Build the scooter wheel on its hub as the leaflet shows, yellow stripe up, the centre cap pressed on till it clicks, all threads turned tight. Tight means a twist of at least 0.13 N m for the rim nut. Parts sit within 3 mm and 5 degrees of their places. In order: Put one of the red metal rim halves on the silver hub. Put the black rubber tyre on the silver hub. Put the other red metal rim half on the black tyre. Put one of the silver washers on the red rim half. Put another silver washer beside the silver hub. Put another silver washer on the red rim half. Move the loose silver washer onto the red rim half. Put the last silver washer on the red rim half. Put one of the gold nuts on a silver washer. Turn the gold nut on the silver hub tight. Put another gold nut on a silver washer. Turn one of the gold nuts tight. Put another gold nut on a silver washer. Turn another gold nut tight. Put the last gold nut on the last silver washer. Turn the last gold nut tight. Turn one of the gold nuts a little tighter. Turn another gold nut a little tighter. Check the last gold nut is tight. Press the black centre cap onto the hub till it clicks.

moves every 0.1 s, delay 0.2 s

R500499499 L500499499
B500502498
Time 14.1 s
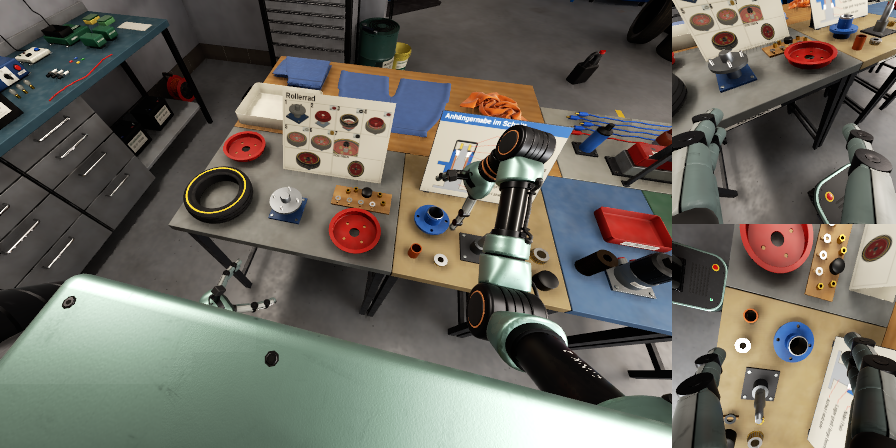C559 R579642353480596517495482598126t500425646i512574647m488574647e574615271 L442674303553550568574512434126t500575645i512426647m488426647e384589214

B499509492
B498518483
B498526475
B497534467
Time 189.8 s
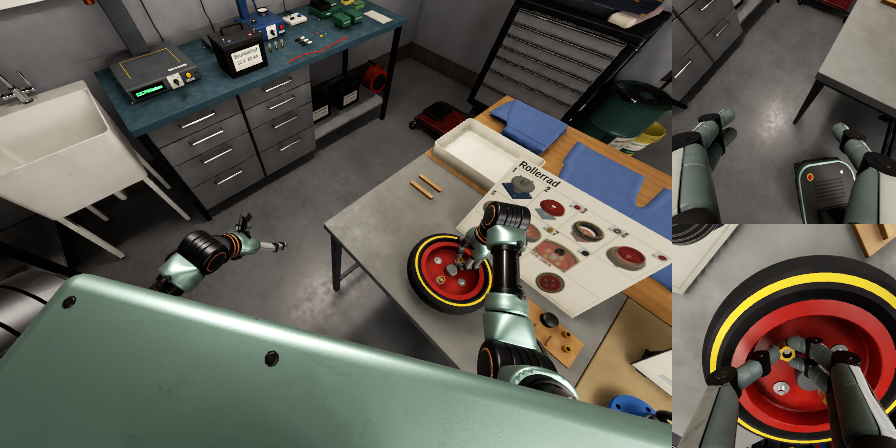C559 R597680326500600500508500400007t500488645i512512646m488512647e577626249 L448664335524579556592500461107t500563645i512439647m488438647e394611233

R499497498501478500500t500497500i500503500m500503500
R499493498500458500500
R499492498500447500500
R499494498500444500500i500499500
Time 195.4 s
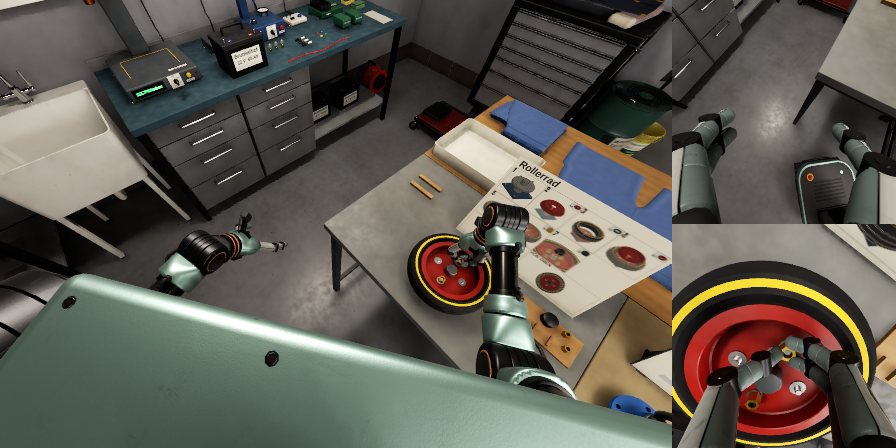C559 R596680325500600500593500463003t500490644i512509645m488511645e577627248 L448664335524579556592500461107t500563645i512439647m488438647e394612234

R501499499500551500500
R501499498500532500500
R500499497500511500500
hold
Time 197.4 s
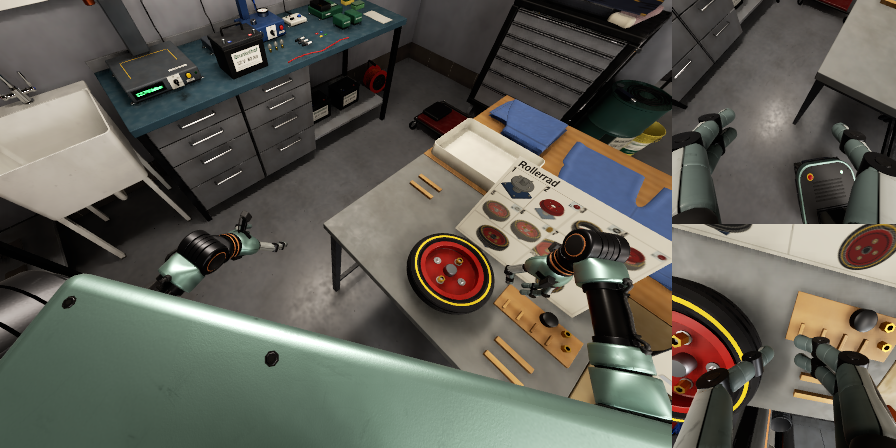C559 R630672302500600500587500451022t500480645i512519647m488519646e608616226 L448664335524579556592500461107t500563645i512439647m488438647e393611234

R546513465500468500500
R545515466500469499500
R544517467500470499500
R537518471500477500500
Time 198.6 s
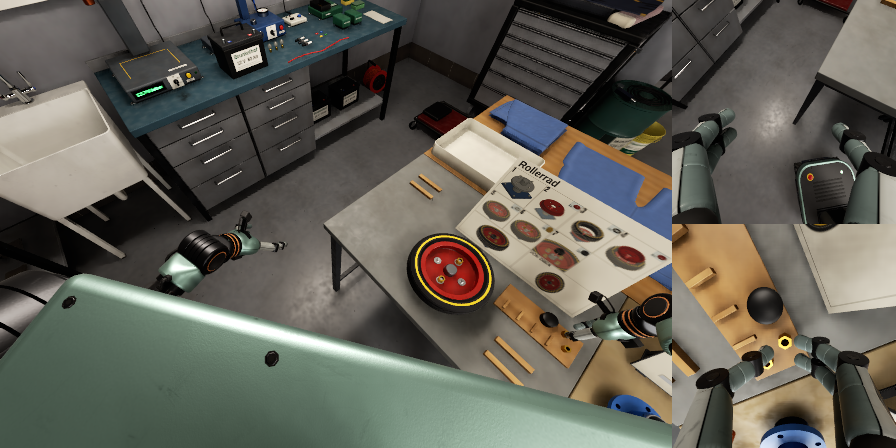C559 R668688275500600500596500528022t500480645i512519647m488519646e622602215 L448664335524579556592500461107t500563645i512439647m488438647e394612234

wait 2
R498498500
hold
R499499499
hold
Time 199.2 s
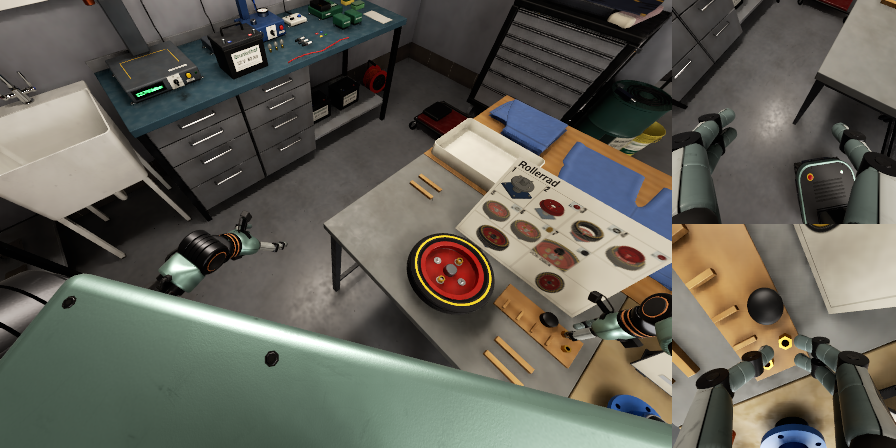C559 R667688275500600500596500528022t500480645i512519647m488519646e622602215 L448664335524579556592500461107t500563645i512439647m488438647e393612234

hold
R499504499
R499508499
R499511500
R499512499
R499510499
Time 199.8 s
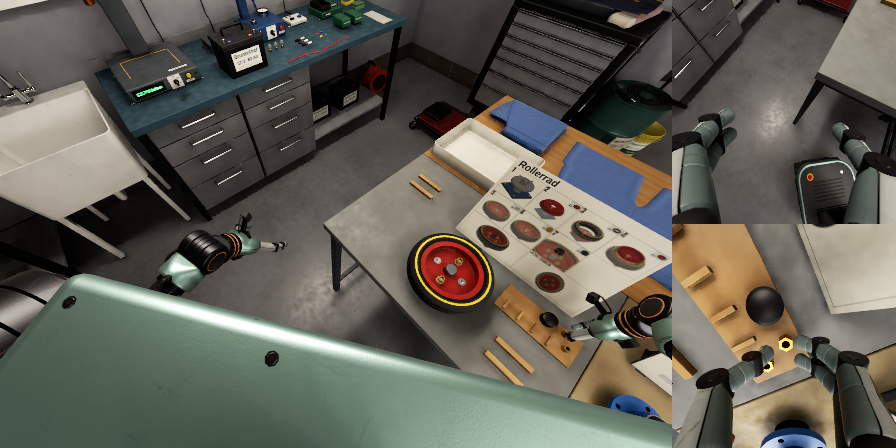C559 R668690275500600500596500528022t500480645i512519647m488519646e621603216 L448664335524579556592500461107t500563645i512439647m488438647e394612234

R499506500
hold
hold
R499499499
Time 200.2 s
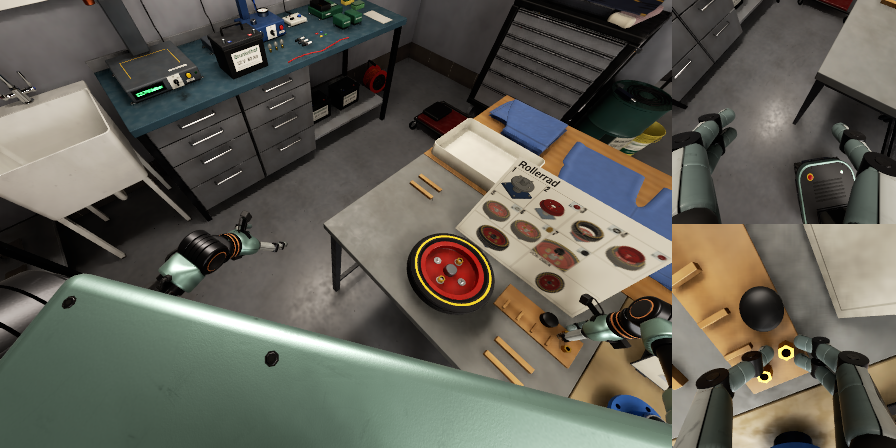C559 R667695275500600500596500528022t500480645i512519647m488519646e619606219 L448664335524579556592500461107t500563645i512439647m488438647e393612234

hold
Rt500503500i500495499m500496500
Rt500504500i500495499
Ri500495500m500496500
R500498499500499500500t500504500i500496500m500496500
Rt500504500i500496500m500496500
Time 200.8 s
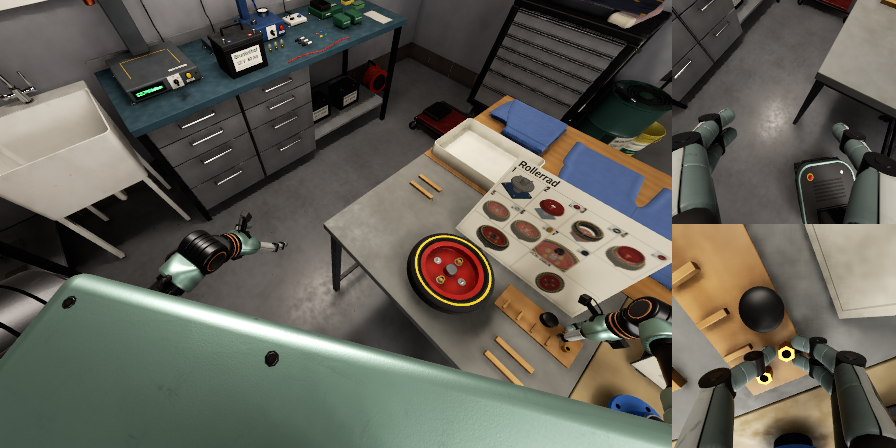C559 R667695275500600500596500528015t500483645i512515646m488516646e619606219 L448664335524579556592500461107t500563645i512439647m488438647e394612234

R499499499500499500500t500504500i500495500m500496500
R499498499t500499500i500500501m500499500
R496490501500500500500t500504498i500497498m500497498
R491482503500499500500t500509496i500494497m500493497
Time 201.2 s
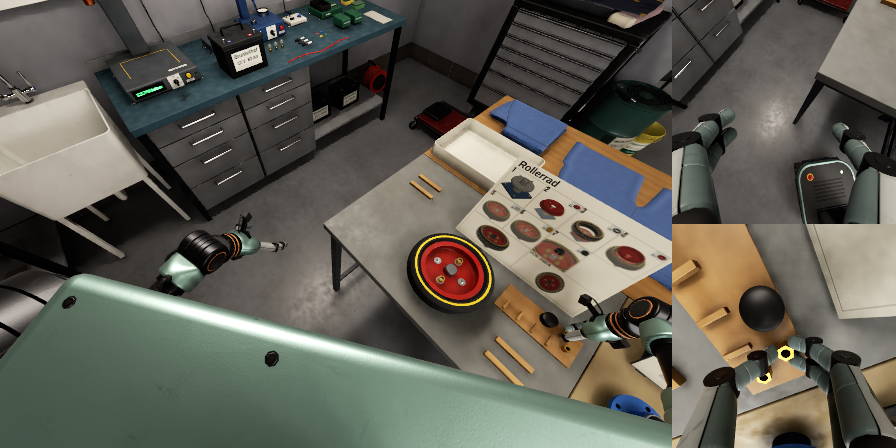C559 R667695275500600500596500529010t500486646i512512647m488513647e619606219 L448664335524579556592500461107t500563645i512439647m488438647e394612234

R482476507500485500500t500513495i500491496m500491497
R473473512500468500500m500492497
R471477513500456500500i500491497m500492497
R472481513500451500500m500491497
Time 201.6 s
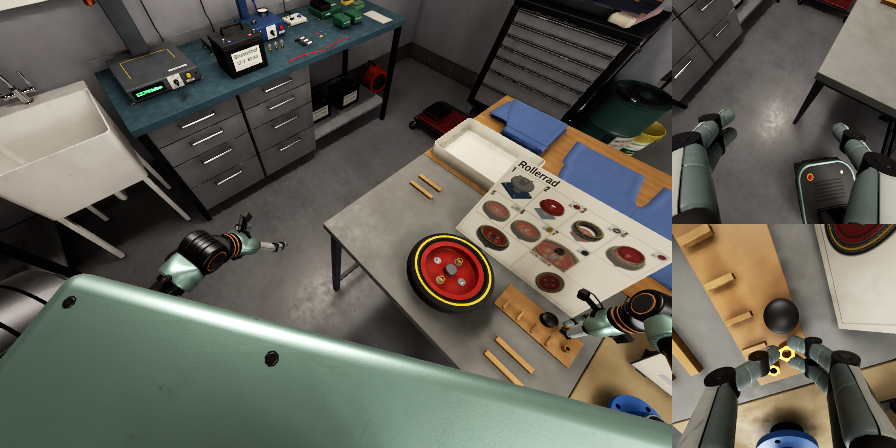C559 R662687278500600500589500545006t500488644i512511646m488511646e621603215 L448664335524579556592500461107t500563645i512439647m488438647e393612234

R472484513500448501500t500510496
R473487512499449501500
R472488513500449500500
R473488513500450500500
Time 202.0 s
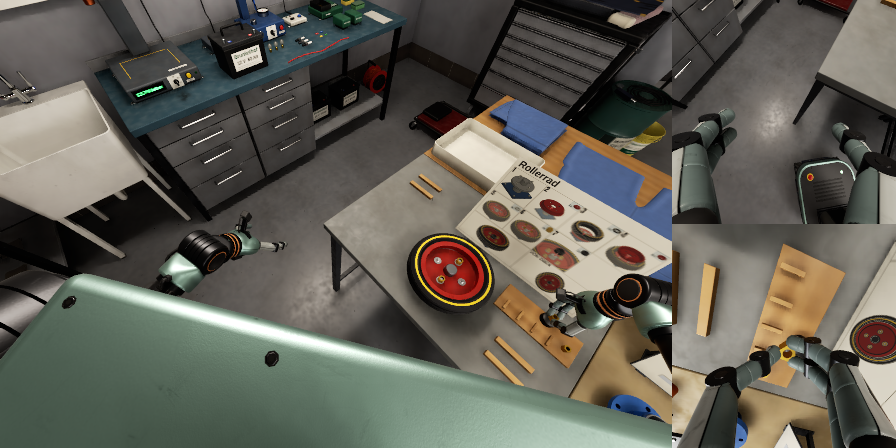C559 R650679283500600500534500594005t500489644i512511646m488511646e622602211 L448664335524579556592500461107t500563645i512439647m488438647e394612234

R472489513500450500500
R471489514500449500500
R470490513500448500500
R471491513500449500500
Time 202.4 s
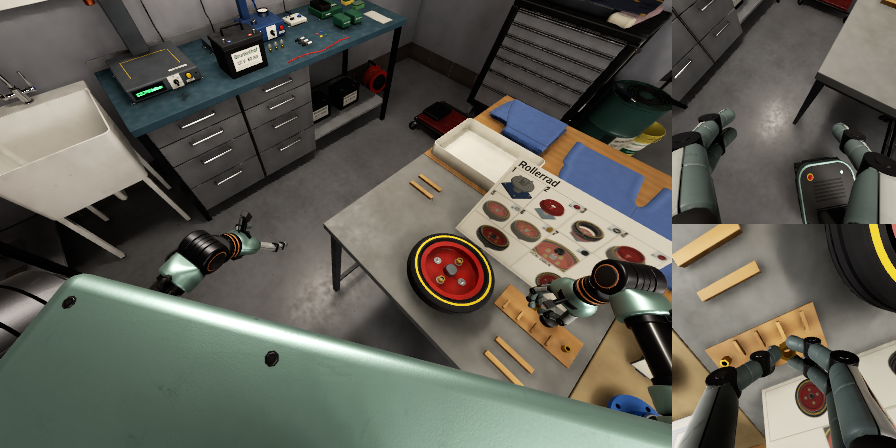C559 R637675290501600500458500591004t500489644i512510646m488510646e618606213 L448664335524579556592500461107t500563645i512439647m488438647e394612234

R470492514499448501500
R471492514499448501500t500511495i500491496
R471494513500449500500
R471495513500450500500
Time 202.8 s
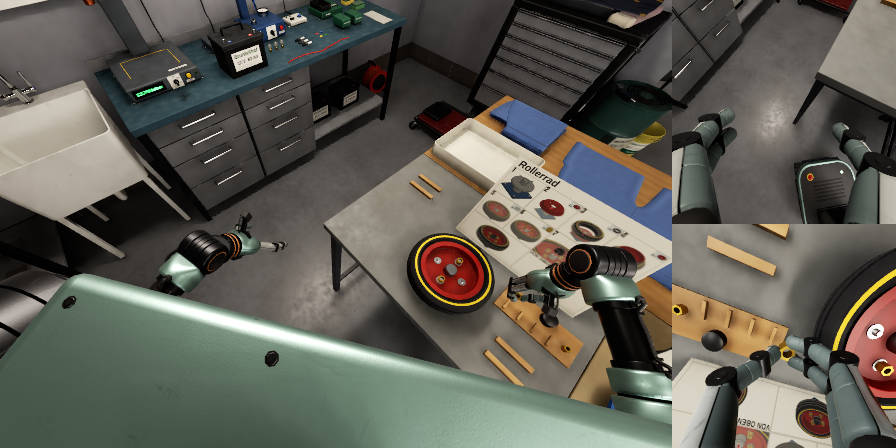C559 R624671296500600500406500534005t500489645i512511646m488511646e611613217 L448664335524579556592500461107t500563645i512439647m488438647e394612234

R471496513500449500500
R470497514500448500500
R470499514500448500500
R471501514500450500500
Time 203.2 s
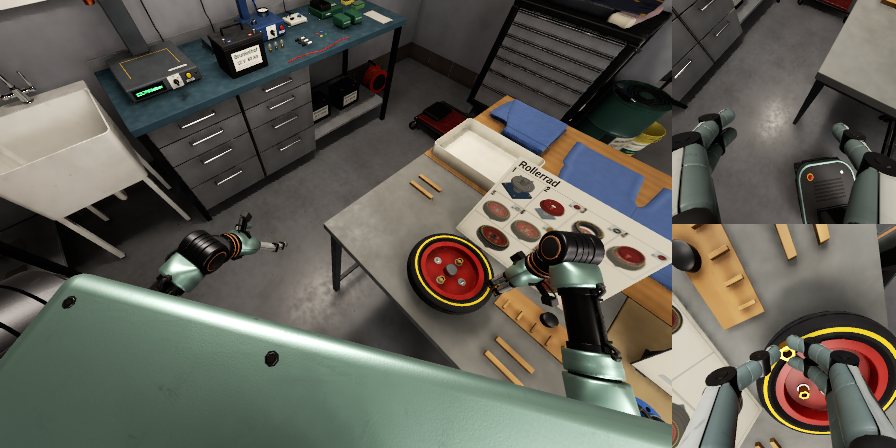C559 R610669303500600500414500449005t500489645i512511646m488511646e597623226 L448664335524579556592500461107t500563645i512439647m488438647e394612234

R473506512500461500500
R476510510501474500500
R484512506501487500500
R492512503
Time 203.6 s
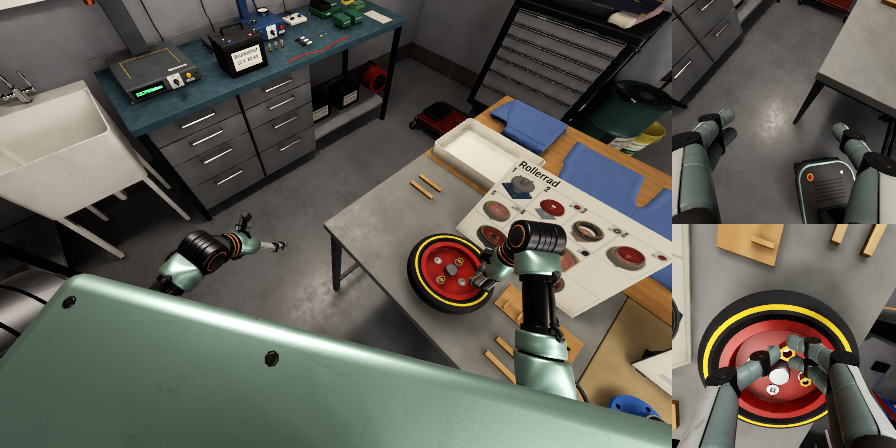C559 R599671308500600499454500411005t500489645i512511646m488511646e586627231 L448664335524579556592500461107t500563645i512439647m488438647e394612234

R498507500
R499503499
hold
hold
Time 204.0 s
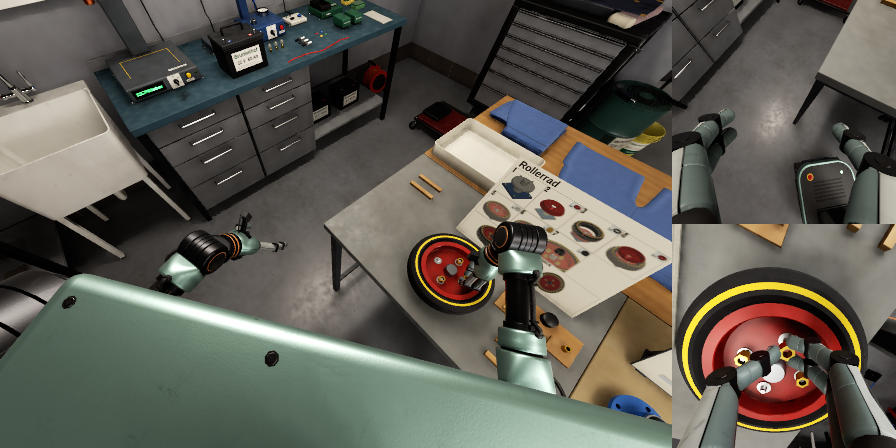C559 R596676310500600500461500408005t500489645i512511646m488511646e580629233 L448664335524579556592500461107t500563645i512439647m488438647e394612234

R500499499
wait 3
R501499499
hold
R501500499
hold
hold
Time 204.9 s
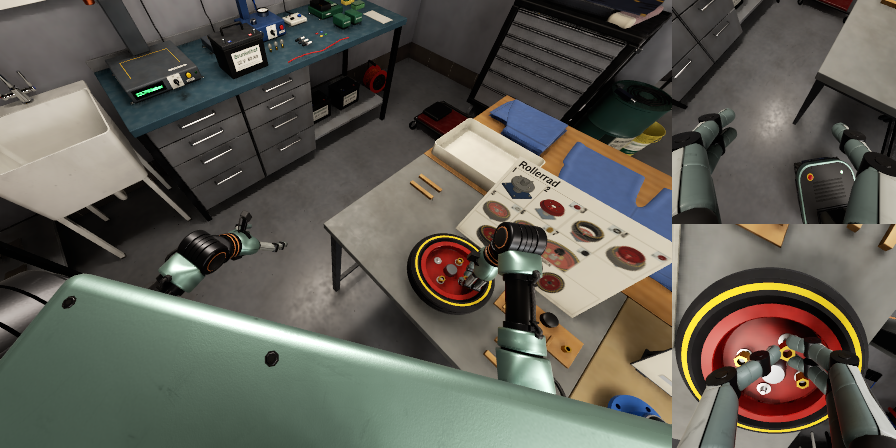C559 R596676310500600500460500408005t500489645i512511646m488511646e580629233 L448664335524579556592500461107t500563645i512439647m488438647e394612234

hold
R500501498
R499504498
R499504499
R500503499
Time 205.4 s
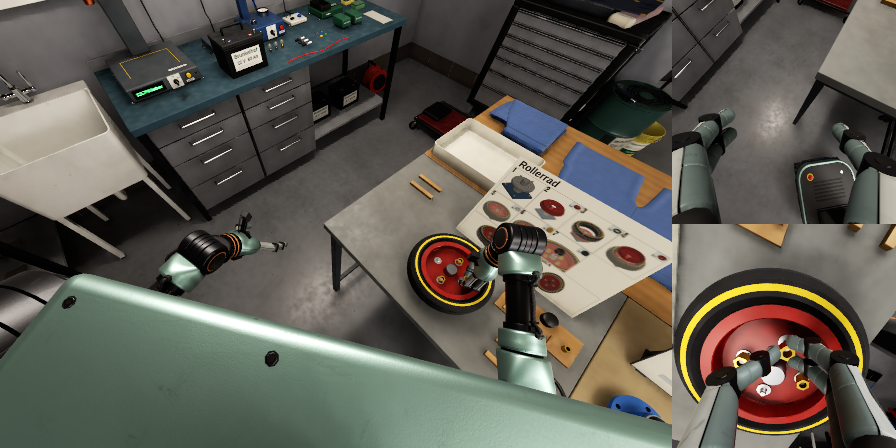C559 R596677310500600500461500408005t500489645i512511646m488511646e580629232 L448664335524579556592500461107t500563645i512439647m488438647e394612234

R501502499
R500502499
R500502499
R500502499
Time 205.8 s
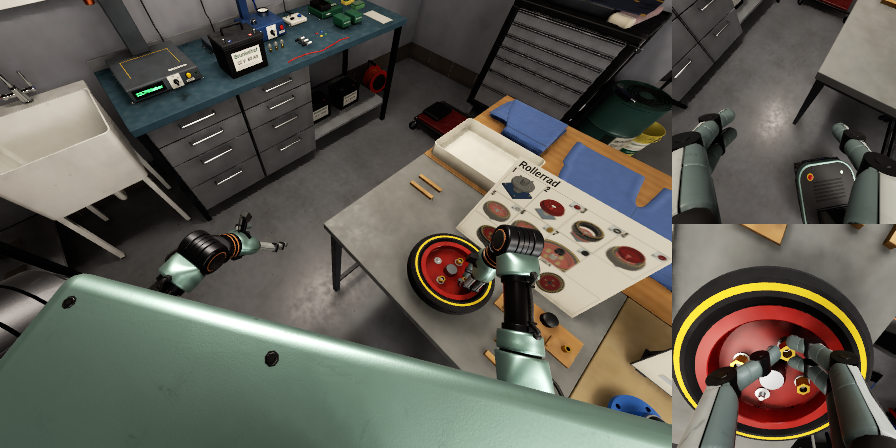C559 R596678310500600500461500408005t500489645i512511646m488511646e580629232 L448664335524579556592500461107t500563645i512439647m488438647e394612234

R500500499500504500500
R500500499500511500500
R501500499500528500500
R501500498500545500500
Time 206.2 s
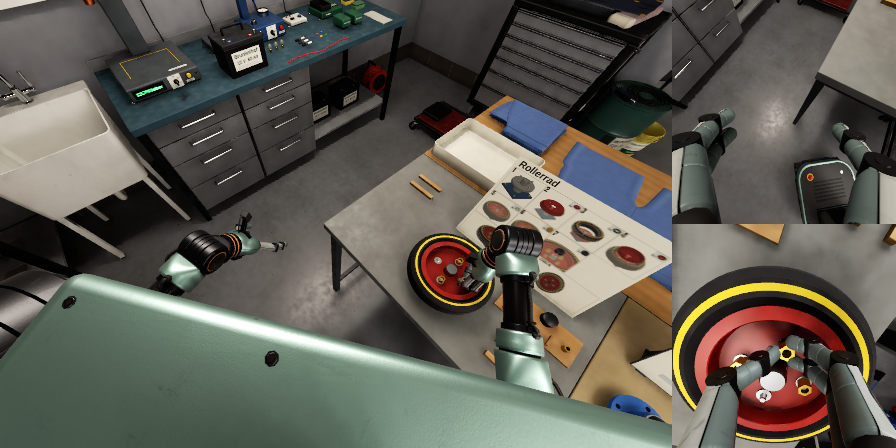C559 R596679310500600500456500410005t500488645i512510646m488510646e579629233 L448664335524579556592500461107t500563645i512439647m488438647e394612234

R501500498500553500500
R501500498500555500500
R500500498500555500500
R500500498500554500500
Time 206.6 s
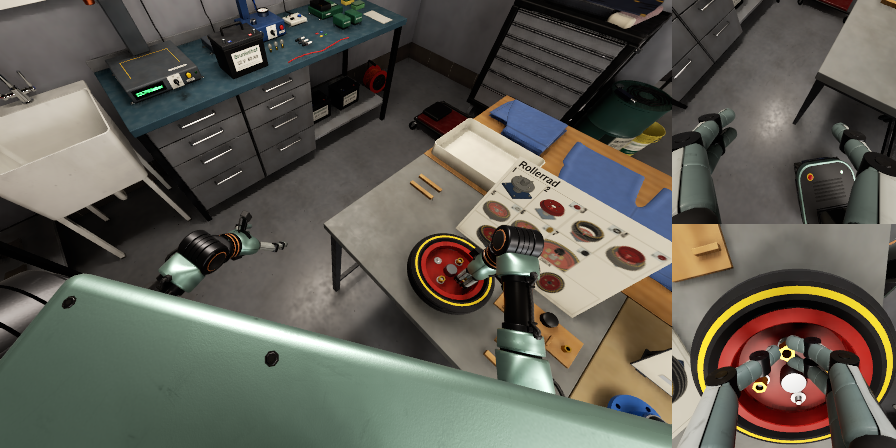C559 R597679309500600500406500467005t500488645i512510646m488510646e580629232 L448664335524579556592500461107t500563645i512439647m488438647e394612234

R500500498500555500500
R500500498500554500500
R499500498500555500500
R499500498500554499500
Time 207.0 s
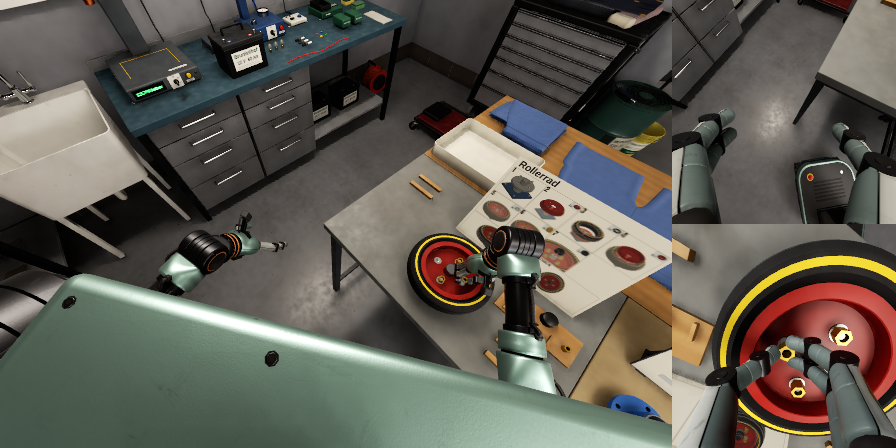C559 R597679309500600500408500539005t500488645i512510646m488510646e580629232 L448664335524579556592500461107t500563645i512439647m488438647e394612234

R499500498500555499500
R499500498500556500500
R499500499500558500500
R499500499500558500500
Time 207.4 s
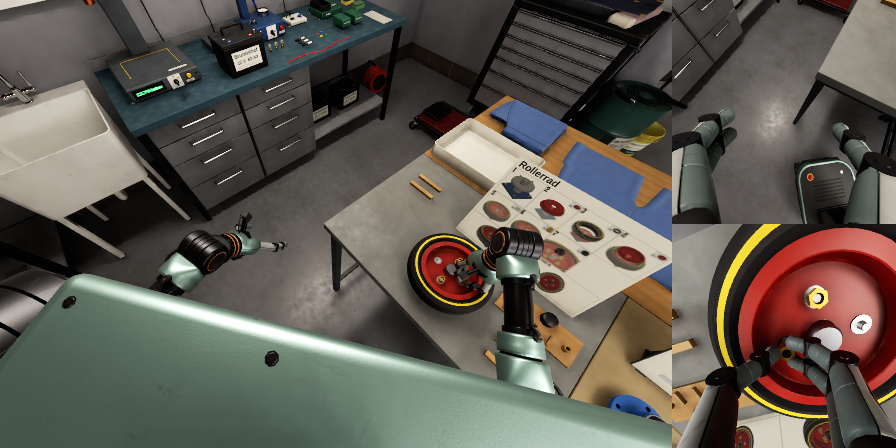C559 R596679308500600500466500594005t500488645i512510646m488510646e580629231 L448664335524579556592500461107t500563645i512439647m488438647e394612234

R499500499500558500500
R499500500500557500500
R499500500500558500500
R499500500500556500500
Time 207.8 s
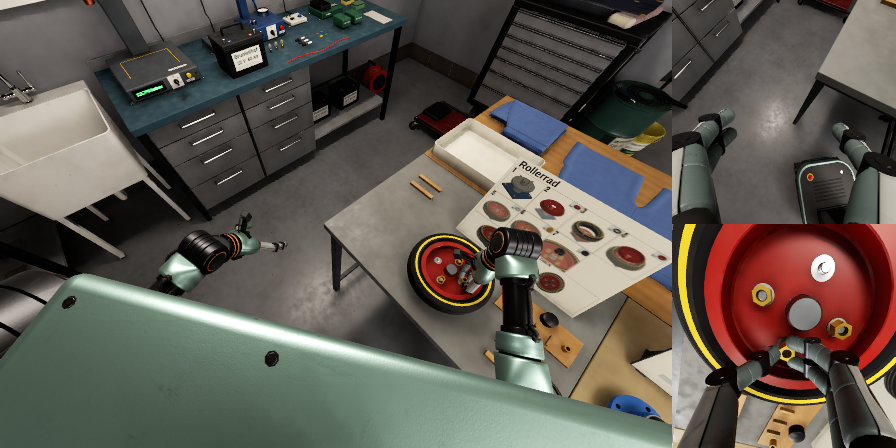C559 R596679308500600500552500586005t500488645i512510646m488510646e579630231 L448664335524579556592500461107t500563645i512439647m488438647e394612234

R500500500500558500500
R500500500500558500500
R500500500500557500500
R500500500500558500500
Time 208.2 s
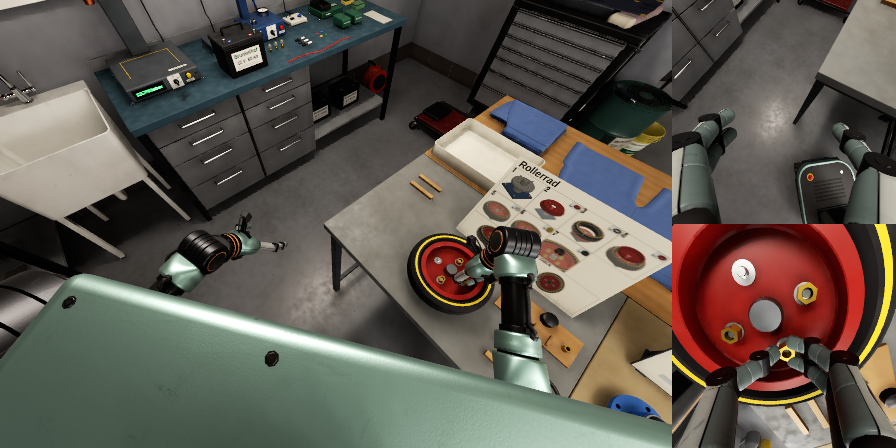C559 R595679309500600500599500516005t500488645i512510646m488510646e579630232 L448664335524579556592500461107t500563645i512439647m488438647e394612234

R501500500501558500500i500492498
R501500500501556500500
R501500500500558500500
R502500500500558500500
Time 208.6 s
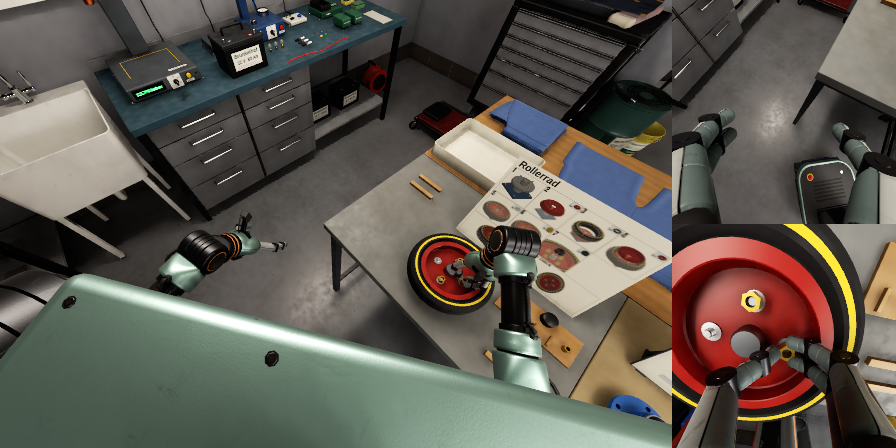C559 R595679309500600500576500435005t500488645i512510646m488510646e578630232 L448664335524579556592500461107t500563645i512439647m488438647e394612234

R501501499500544500500
R501500499500522500500
hold
hold
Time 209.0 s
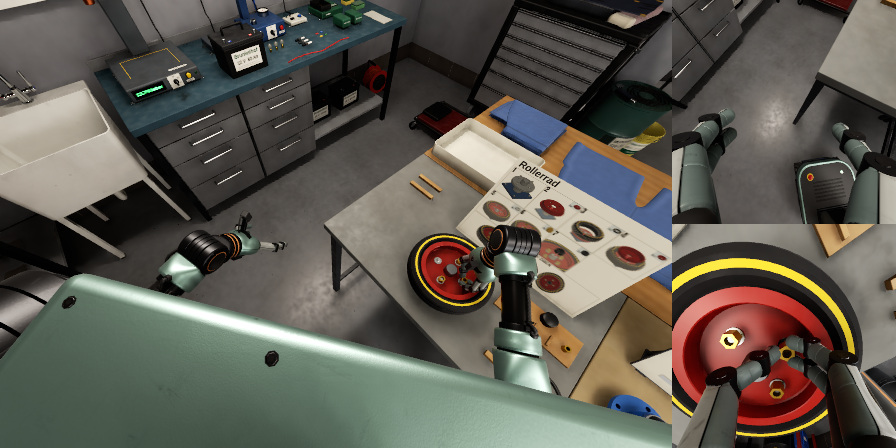C559 R596679310500600500513500401005t500488645i512510646m488510646e579629233 L448664335524579556592500461107t500563645i512439647m488438647e394612234

R500500499t500509496i500494498m500494498
R500500499501498500500t500503499i500498499m500498499
R500500499501496500500t500499500i500501500m500501500
R500499499500491500500t500498500i500502500m500502500
R499496499500472500500t500497500i500503500m500504500
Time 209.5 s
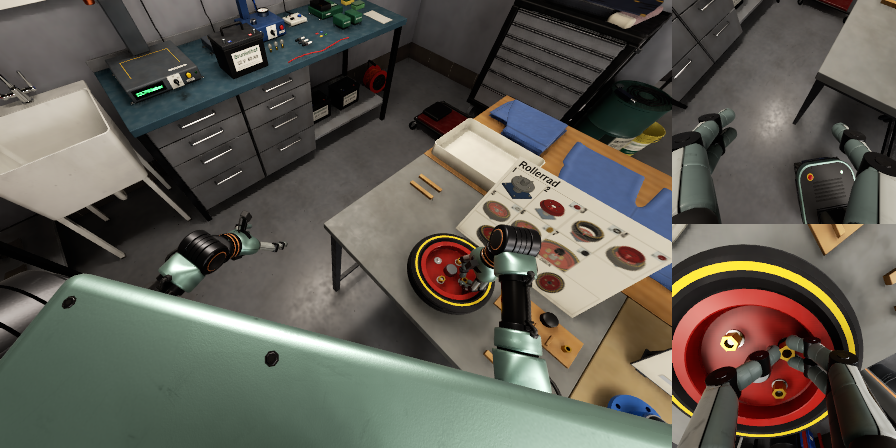C559 R596679310500600500513500401006t500488645i512511647m488511646e579629233 L448664335524579556592500461107t500563645i512439647m488438647e394612234

R499493499500453500500i500503500
R499493498500444500500
R499494498500442500500
R499497497500442501500
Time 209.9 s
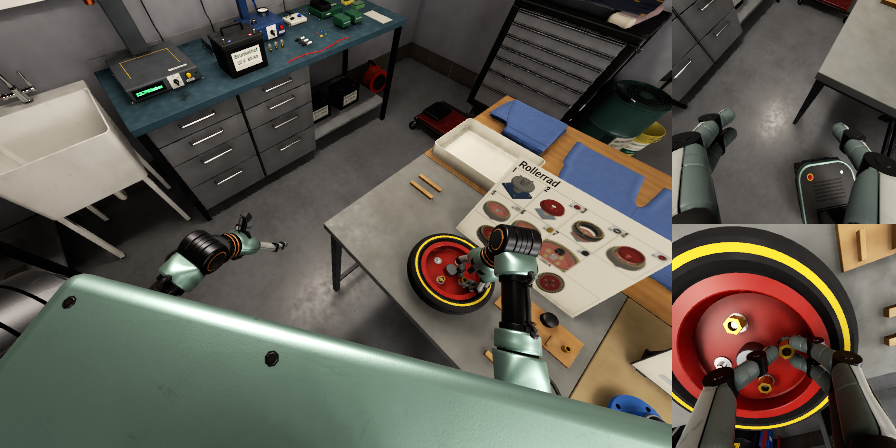C559 R595678310500600500551500414013t500485645i512514647m488515646e579629233 L448664335524579556592500461107t500563645i512439647m488438647e394612234

R500498498500442501500i500501500
R501499498500442500500t500499500m500501500
R500499498500442500500
R500499497500442500500i500501500
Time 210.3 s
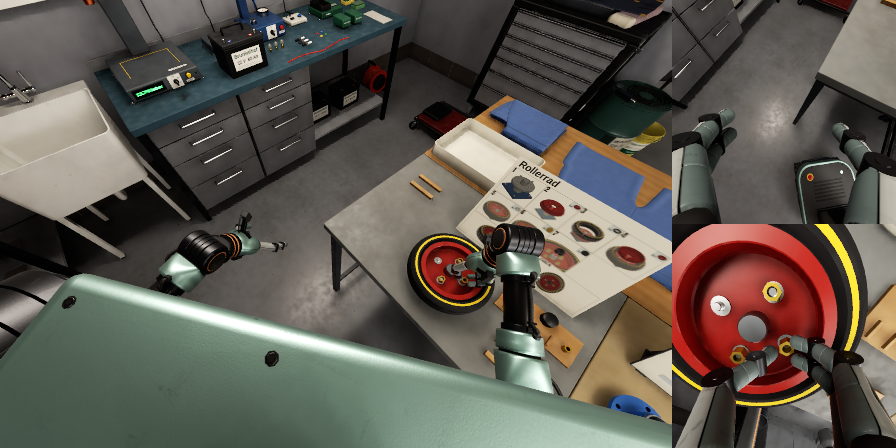C559 R595676309500600500599500484014t500484645i512515647m488515646e579629232 L448664335524579556592500461107t500563645i512439647m488438647e394612234

R501499497500442500500t500499500
R501499498500442500500
R501499499500443500500
R501500499500442500500
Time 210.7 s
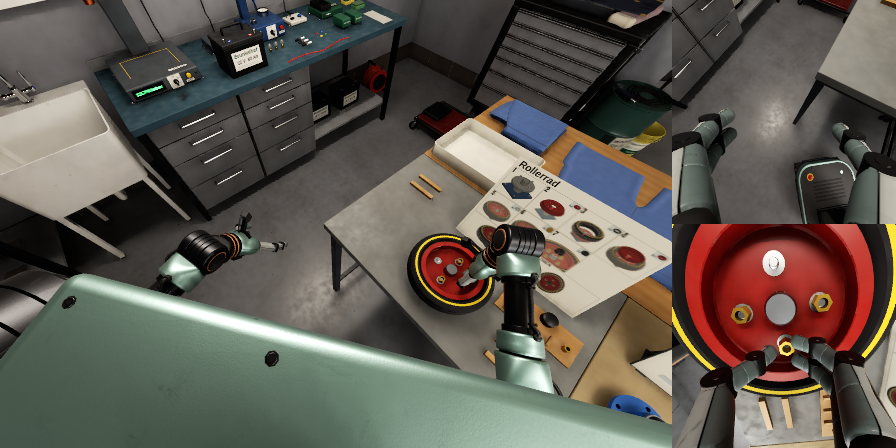C559 R595676308500600500575500566015t500483645i512516647m488516646e579629232 L448664335524579556592500461107t500563645i512439647m488438647e394612234

R502500499500442501500
R502499499500443501500
R502499499500445500500
R501499499500445500500
